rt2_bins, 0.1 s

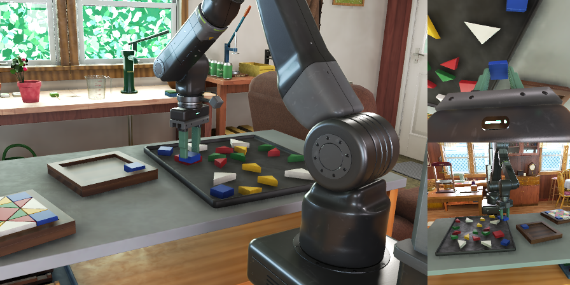R 569 49 943, 0 0 -100, -46 89 0, 40. Base. Camera -445 548 1278, 84 -47 -26, -48 -87 2

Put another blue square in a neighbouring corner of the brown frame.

0 132 145 129 128 128 124 173 128 128 128
